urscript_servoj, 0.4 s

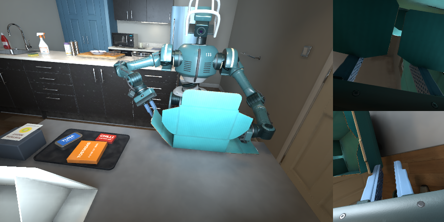R joints 50 68 -54 110 94 -54 39, 481 -224 95, 35 57 -74, 0 -79 -61, 20. L joints 43 31 -41 60 138 -75 84, 544 112 84, 2 -100 -1, 100 2 2, 74. Torso joints 339. Base. Camera 1186 -106 477, -89 -7 -46, -10 99 5
servoj([0.8732, 1.1838, -0.9483, 1.9227, 1.6324, -0.9421, 0.6834]) # right
rq_move(209) # right
servoj([0.7476, 0.5349, -0.7175, 1.0449, 2.4060, -1.3111, 1.4695]) # left
rq_move(83) # left
set_torso([0.339])
set_base([0.000, 0.000, 0.0000])

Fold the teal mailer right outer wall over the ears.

servoj([0.6355, 1.2057, -0.8768, 1.6884, 2.0573, -0.8330, 0.1734]) # right
servoj([0.7479, 0.5296, -0.7215, 1.0272, 2.3996, -1.3216, 1.4557]) # left
rq_move(82) # left
set_base([0.000, 0.000, 0.0001])
